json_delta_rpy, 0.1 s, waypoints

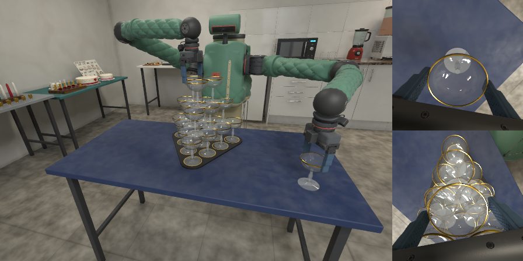R 692 -48 1055, 0 0 -100, -93 38 0, 102. L 918 460 826, 0 0 -100, 93 38 0, 90. Base. Camera 1589 241 1220, -87 -27 -42, -28 96 -3

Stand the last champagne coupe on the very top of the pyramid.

{"right": {"position": {"x": 0.6, "y": 0.2, "z": 4.4}, "rotation": {"roll": 0.2, "pitch": 0.0, "yaw": 0.6}}, "left": {"position": {"x": -0.6, "y": -2.5, "z": 12.0}, "rotation": {"roll": 0.3, "pitch": 0.0, "yaw": -0.1}, "grip": 0.79}, "base": {"forward": 0.0, "left": -0.1, "turn_left": 0.0}}
